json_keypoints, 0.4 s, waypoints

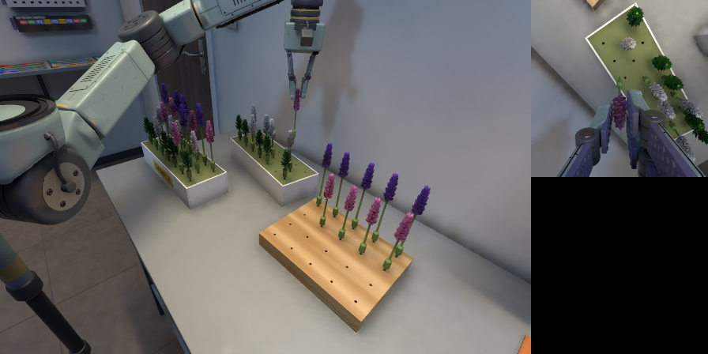R 775 32 265, 0 0 -100, -78 63 0, 13. Base. Camera 297 -447 461, 51 64 -56, 79 -61 2
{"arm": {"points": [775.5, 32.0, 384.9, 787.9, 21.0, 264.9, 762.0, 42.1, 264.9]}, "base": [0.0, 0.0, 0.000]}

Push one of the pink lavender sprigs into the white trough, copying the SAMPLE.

{"arm": {"points": [785.6, 171.5, 380.1, 797.0, 162.3, 260.0, 773.7, 181.3, 260.2]}}
